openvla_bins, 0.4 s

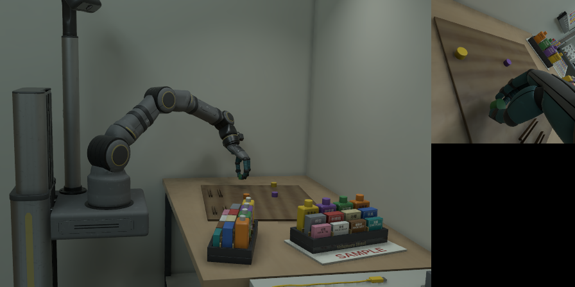R 95 117 1907, -3 99 16, 56 15 -81, 16, tips 13 25 104, 18 53 105, 3 54 105. Base. Camera 470, 2 -99 -16

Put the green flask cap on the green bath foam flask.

131 101 62 128 128 128 38 128 128 128 128 128 128 128 128 128 128 128 128
